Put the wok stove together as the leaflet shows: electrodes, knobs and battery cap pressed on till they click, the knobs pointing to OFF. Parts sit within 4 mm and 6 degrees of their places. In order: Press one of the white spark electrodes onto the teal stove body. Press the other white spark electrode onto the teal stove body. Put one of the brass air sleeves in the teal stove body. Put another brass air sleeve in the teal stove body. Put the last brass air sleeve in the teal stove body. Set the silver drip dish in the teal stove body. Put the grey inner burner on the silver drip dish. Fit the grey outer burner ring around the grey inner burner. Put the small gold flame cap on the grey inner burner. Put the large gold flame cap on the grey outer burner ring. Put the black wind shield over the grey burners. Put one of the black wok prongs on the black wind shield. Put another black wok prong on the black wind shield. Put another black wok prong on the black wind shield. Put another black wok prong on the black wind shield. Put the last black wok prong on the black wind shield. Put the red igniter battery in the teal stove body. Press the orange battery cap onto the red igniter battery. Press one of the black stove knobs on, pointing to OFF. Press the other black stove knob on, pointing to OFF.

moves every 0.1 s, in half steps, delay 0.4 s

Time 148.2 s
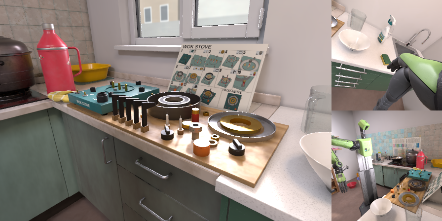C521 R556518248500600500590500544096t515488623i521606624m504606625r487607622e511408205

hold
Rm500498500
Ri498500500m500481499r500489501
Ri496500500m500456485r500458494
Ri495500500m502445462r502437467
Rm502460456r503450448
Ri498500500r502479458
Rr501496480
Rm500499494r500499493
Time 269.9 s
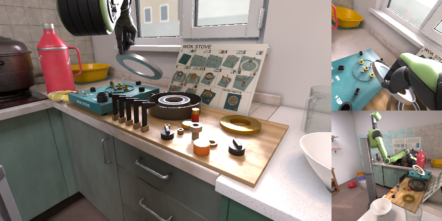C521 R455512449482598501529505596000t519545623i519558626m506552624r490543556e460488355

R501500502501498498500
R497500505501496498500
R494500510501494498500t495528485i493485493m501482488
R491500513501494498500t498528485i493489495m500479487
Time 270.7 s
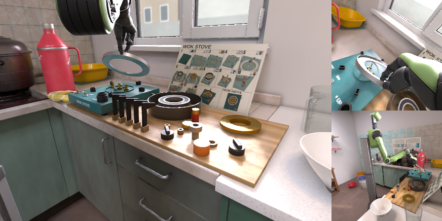C521 R454512450483599500526504597000t513543623i526554626m504557627r490543556e459487356

R473500530502478491500
R471502531504476491500t503524488i496482492
R471504531504476491500
R471506529504476491500t506524488i498481491m497477485
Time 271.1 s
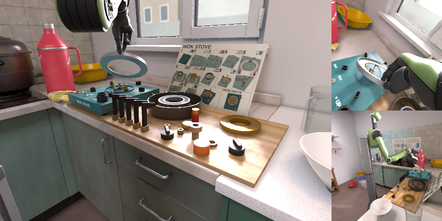C521 R452513454487599499517503598000t512544623i524555626m507556627r490543556e457486360

R474506524504478491500t509524488i501478489m498479486
R474508520504482493500i499481491m498477485
R476510517505484495500t509525488i496487494m497477484
R480512516503486495500t513526488i497494497m498476484
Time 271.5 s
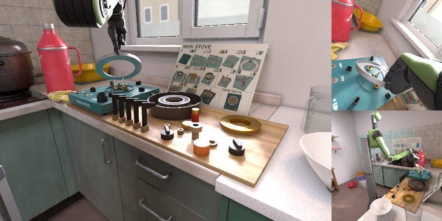C521 R446514462495600498498501600000t508545622i518555625m507556627r490543556e453483367

R483514513501490496500t515526488i499502501m498476484
R488516510501494498500t516526488i499500500m498475483
R493514506i499497499
R495508504
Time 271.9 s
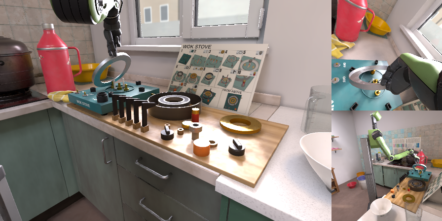C521 R441516466501600500484500599000t505544622i523544622m507556627r490543556e449481371

Rt514524488i498493497m498474482
R500500500
hold
hold
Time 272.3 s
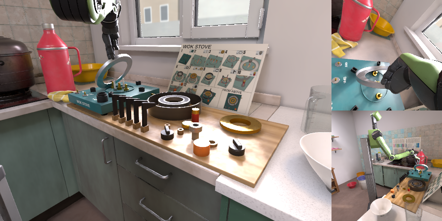C521 R438519468502600500480500598000t509546622i522548623m506557627r490543556e448480373

Rt514524488i499493496m498473481
hold
R502500499
Rt515524488i498494497
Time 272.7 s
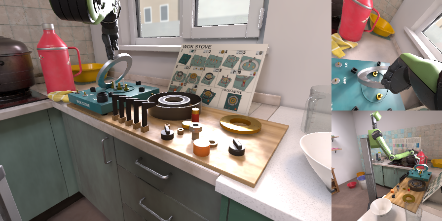C521 R438520469502600501480500598000t510546622i522548623m507557627r490543556e448480373

hold
hold
R503504497
R505510495t514523488i498492496
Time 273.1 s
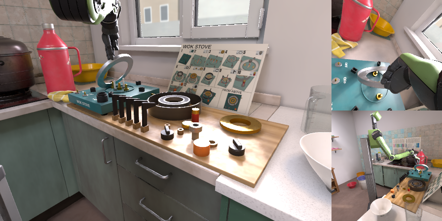C521 R438520469502600501480500598000t510546622i523548623m506556627r490543556e448480373

R509516489499500498500
R513524486
R515530487501500496500
R516534489
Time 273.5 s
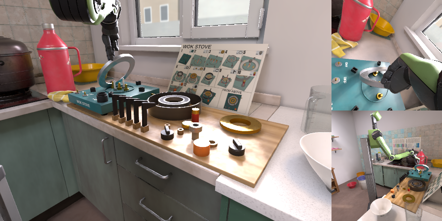C521 R438520468502600501480500598000t512546622i523549624m506556627r490543556e448480372

R518536491499502496500
R518538491
R518540491499500496500t515524487m499475481
R520540490501500496500
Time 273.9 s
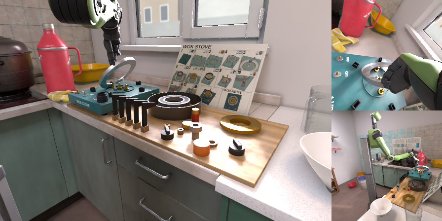C521 R441526466504600501480500598000t512545622i523550624m506556627r490543556e449482370

R520540490501500496500t505526485i497487494m499485491
R516542489m500495498
R512538492499502498500t504521487m500501503
R507522496t504520488i495488494
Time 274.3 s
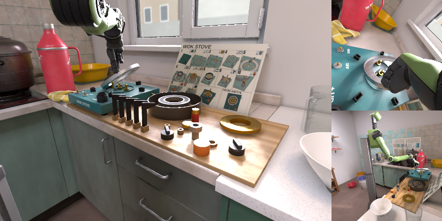C521 R443533464506600500480501598000t514547622i523550624m505553625r490543556e451483368

Rt504517490m500498500
Rt504514492
R498496501t504512493i497492496m500499499
R497490503t501499499i500499499m500508502r500499503
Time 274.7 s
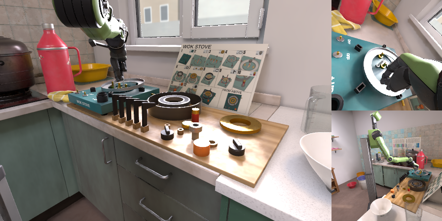C521 R447542462508600500481502598000t515555618i524548623m505540618r490543556e453484366

R491480511500498500500t499478505i502512503m501521506r500497507
R477470523501496502500t499467506i502521504m500525506r500499507
R466466535501496504500t497467507m499520506r500499506
R458468543502498506500i501515503m500523507r500499504
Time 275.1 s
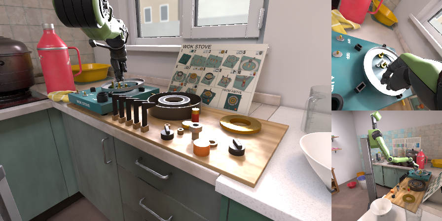C521 R447542462508600500481502598000t515558617i523547623m505541619r490543556e453484366

R453470549502498506500i500506501m501509502
R448474550502496506500t500496501i499502500
R445476549502496506500
R447480542502496506500t501500500i499500499
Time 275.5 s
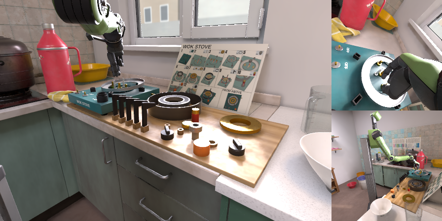C521 R442536467506600501479501598019t514531622i526566627m504563624r490541564e451481370

R452482535501496504500t501500500
R465486524501496504500m501500500
R479492514t501500501i499500499
R491498505
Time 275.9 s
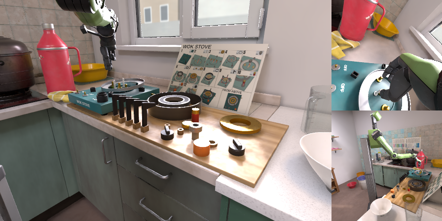C521 R430531478501600502476499597030t513524624i525569627m505570625r490540566e446474381

R498498501
hold
hold
hold
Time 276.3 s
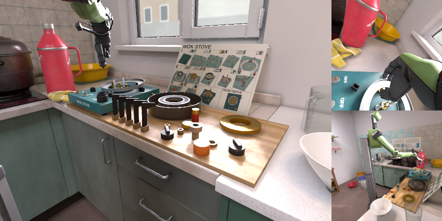C521 R424528483499600502474498596030t514524624i524569626m506569625r490540566e443468388

hold
R498500501
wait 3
Rt501501500i500502500
Rt521505500i501512501m500508503r500500503
Rt543528490i503541495m500533504r499502522
Rt549548474i503563480m499556496r496534551
Rt530560459i502556473m498564481r493587540
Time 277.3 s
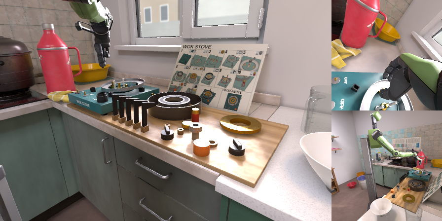C521 R423528483499600502474498596030t515524624i524569625m506569625r490540566e443468388

Rt496556458i500528481m498548476r493601504
Rt488535473i500510491m499522485
Rt497511489i499503496m499509492r500517489
Rt501496503i495488511m499491507r501498502
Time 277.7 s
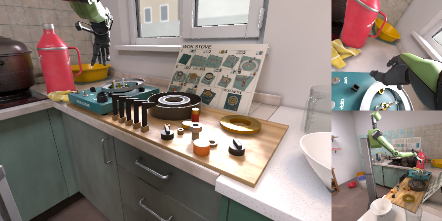C521 R423528483499600502474498596045t565559609i527623615m506615627r488555608e443468388

Rt497481512i490457526m499445519r502468518
Rt484469513i492425525m501404496r504422507
Rt471460505i496425511m502412461r506409468
Rt468462494i500453500m502453453r506438450
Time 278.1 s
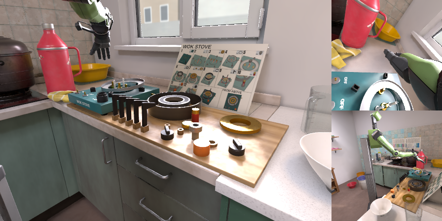C521 R423528483499600502474498596029t562601575i526640601m504650606r483639603e443468388

Rt478475492m501488472
Rt488486495i500495499m501498491
Rt495495498i500498500m500500495r500500494
R500502500t497497499i500495499r500500496
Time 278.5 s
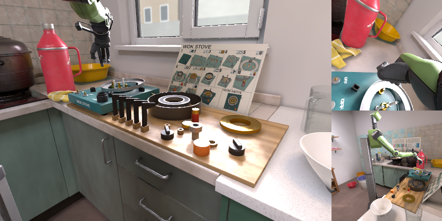C521 R423528483499600502474498596000t539565588i517561627m505548593r489547595e443468388

R500512500e500514500
R500528500e499530498
R500542500e500540500
R500550500e501540502
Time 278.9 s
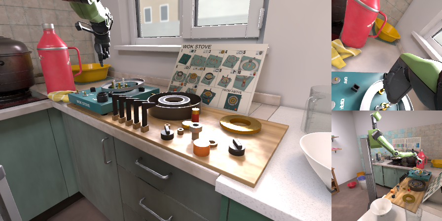C521 R423528483499600502474498596000t522545581i517551626m506543575r490540568e443468388

R501550502e501540502
R500544500e500542500
R500536500e499544498
R500524500e499540496
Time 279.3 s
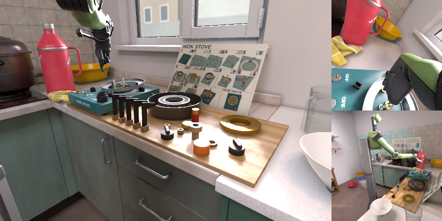C521 R423536483499600502474498596000t521544581i517548624m506544574r490540567e443473388

hold
hold
hold
hold
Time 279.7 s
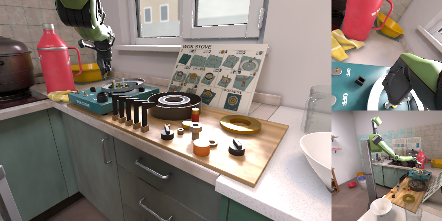C521 R424545483499600502474498596000t521544581i517548624m506544574r490540567e443482388

hold
R499512496
R500522492
R500526492
R501524496
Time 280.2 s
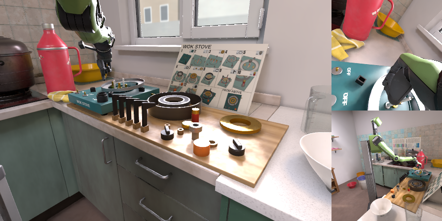C521 R423545483499600502474498596000t521544581i517548624m506544574r490540567e443485388

R497520497
R494514500
R489508499502498499500
R487504497
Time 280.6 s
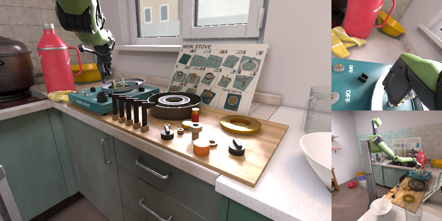C521 R423549482499600502474498596000t521544581i517548624m506544574r490540567e443485388

R485502498500498500500
R485502500500498500500i500498500
R487504499500498500500
R487504497500498500500i500499500
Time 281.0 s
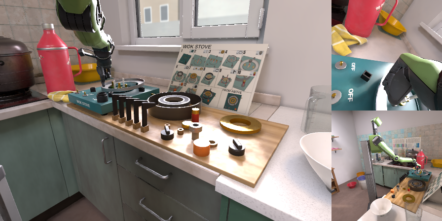C521 R422552482499600503473497596000t521544581i517548624m506544574r490540567e443485388

R487504497500496500500i500502501
R487502497
R489500499500498500500
R492500500500498500500
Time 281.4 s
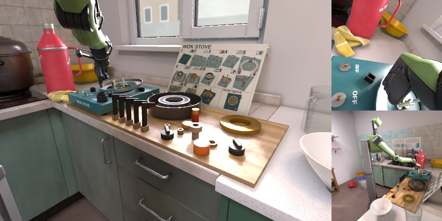C521 R420553481499600503472497596000t521544581i517547624m506544574r490540567e442484389

hold
hold
R498500499i499501500
hold
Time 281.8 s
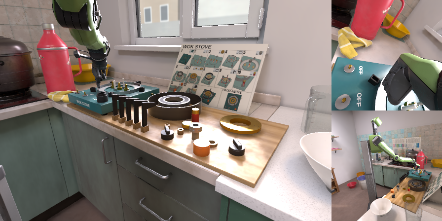C521 R417553481499600503469497595000t521544580i518547624m506544574r490540567e441483389

hold
R502498499i499503501
R504492501
R504480501i499503501
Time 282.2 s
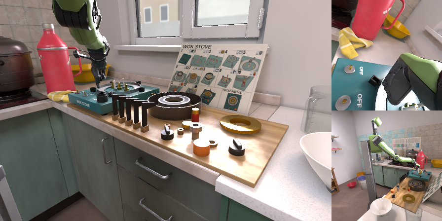C521 R416553481498600503469497595000t521544580i517547624m506544574r490540567e440483389

R502470501i500501500
R500472500500498500500i500499500
R499478498
R500488500
hold
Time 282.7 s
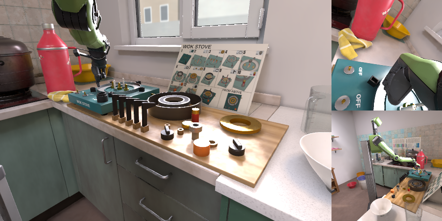C521 R417551481499600503469497595000t521544580i517549625m506544574r490540567e440484388

hold
hold
Rt500500508i499509503m500500504
Rt498492529i500528504m499505522
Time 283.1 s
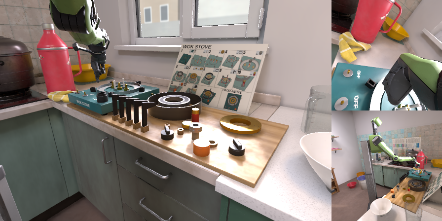C521 R417547481499600503468497595000t521544580i517548625m506544574r490540567e440485387

Rt496468542i502542503m499528544
Rt495449533i504545498m500554544
Rt497455514i506531495m501551525
Rt498473500i503516496m501533507
Rt499489498i503506498m501516500
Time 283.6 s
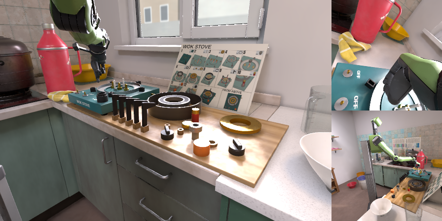C521 R417547481499600502468497595000t520544592i516559627m506543582r490540567e440485387

Ri502504499
hold
R502498499t500505501i501493501m500497499
R510494499500502500500t500511501i500485501m500488499
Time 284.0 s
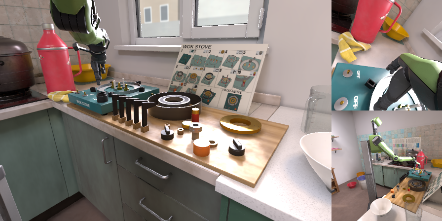C521 R417547481499600502468497595093t515492624i522602626m506599626r490540567e440485387

R524488495500504500500t500515501i500486501
R544476487501506498500t500513500i500489500m500487500
R562466478501508498500t500512500i500489500m500487501
R573462463503512497500t500512500i500490500m500487501
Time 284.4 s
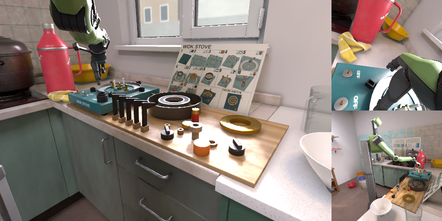C521 R417546481499600503468497595096t515489623i524604625m506605625r490540567e440485387

R579466449503512497500t500506500i500496500m500494500
R577476435505512495500t500504500i500497500m500495500
R573484427505514496500t500502500r500500499
R569494422505514496500t501513498i500492499m500492498r500500498
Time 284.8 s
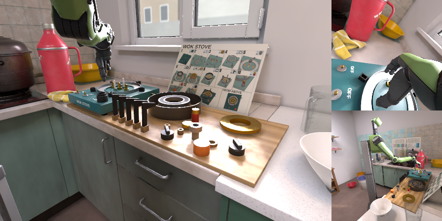C521 R426541478500600503473497596066t515506624i524586626m506589625r490540567e443490382

R566500419505514496500t500504500i500497500m500497500r500500499
R566504417505514495500t500498500i500501500m500501500r500500501
R563506416505514495500r500500501
R563508416505514495500
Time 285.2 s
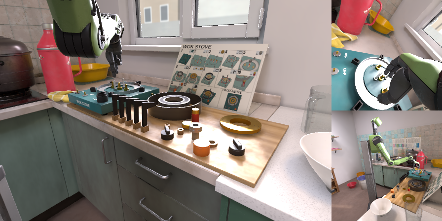C521 R442535465503600508482493598051t515514624i524580626m506580626r490540566e450500366

R564508417505512495500
R562508418505512495500
R561508416505512496500
R563510416503512497500
